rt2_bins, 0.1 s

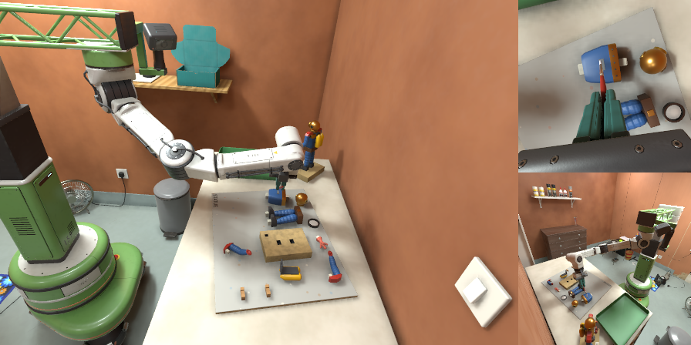R 902 -165 124, 3 30 -95, 99 -14 -1, 8. Base. Camera 703 -982 699, 12 84 -53, 99 -10 6

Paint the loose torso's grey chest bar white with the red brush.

0 128 128 127 128 128 128 255 128 128 128
